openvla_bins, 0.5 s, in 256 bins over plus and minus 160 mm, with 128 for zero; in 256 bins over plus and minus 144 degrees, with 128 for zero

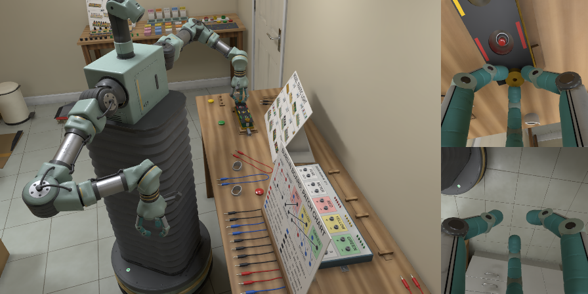R -216 277 1187, 2 82 57, -9 57 -82, 35, tips 0 -25 147, 22 13 147, -22 13 147. L 109 -260 1971, 4 81 58, -95 22 -24, 20, tips 0 18 146, 15 -9 146, -15 -9 146. Base. Camera 1016, -4 -81 -58

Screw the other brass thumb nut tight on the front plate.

128 128 128 128 128 128 63 128 128 128 128 128 128 128 128 128 128 128 128 127 104 111 49 128 135 130 137 121 131 120 124 131 128 128 128
